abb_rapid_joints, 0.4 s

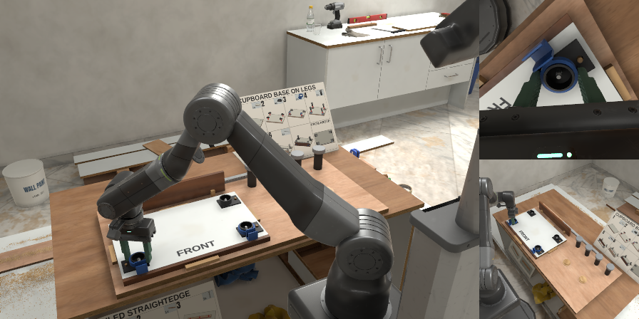R joints -55 54 70 0 55 87, 450 445 880, -1 0 -100, 54 84 -1, 51. Torso joints 479. Base. Camera -508 520 1671, 81 -33 -48, -39 -92 -3
MoveAbsJ [-55.0,54.3,70.5,0.2,55.4,87.3], vmax, fine, tool0;
g_MoveTo 50.8;
Set_torso [479.3];
Set_base [0.0,0.0,0.0];

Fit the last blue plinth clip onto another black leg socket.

MoveAbsJ [-55.1,54.6,70.8,0.1,54.5,87.9], vmax, fine, tool0;
g_MoveTo 63.8;
Set_base [0.0,0.1,0.0];
